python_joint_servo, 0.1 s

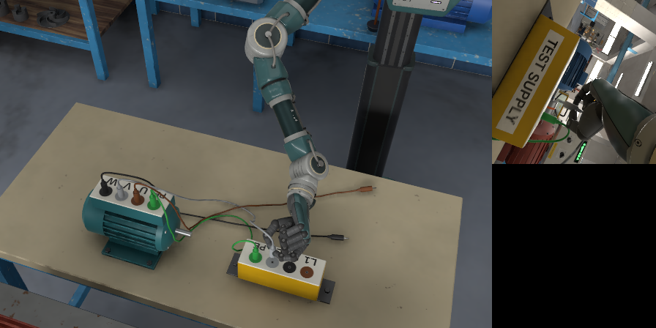R joints 65 33 -103 66 -30 -47 45, 762 -233 128, 72 -66 -21, 68 73 2, 2, tips 18 34 106, 18 57 108, 7 45 62, -10 43 56, -22 42 51. Torso joints 844. Base. Camera 1426 -138 1163, -65 -15 -75, -22 97 0
arm.servo_j([1.142, 0.572, -1.801, 1.153, -0.523, -0.816, 0.782])
arm.gripper.move(0.002)
arm.move_thumb(0.018, 0.034, 0.106)
arm.move_index(0.018, 0.057, 0.108)
arm.move_middle(0.007, 0.045, 0.062)
arm.move_ring(-0.010, 0.043, 0.056)
arm.move_little(-0.022, 0.042, 0.051)
torso.move(0.844)
base.move(0.000, 0.000, 0.000)

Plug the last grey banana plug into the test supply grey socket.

arm.servo_j([1.130, 0.559, -1.809, 1.129, -0.535, -0.813, 0.806])
arm.gripper.move(0.000)
arm.move_thumb(0.018, 0.039, 0.104)
arm.move_index(0.019, 0.051, 0.104)
arm.move_ring(-0.010, 0.044, 0.056)
arm.move_little(-0.022, 0.042, 0.052)
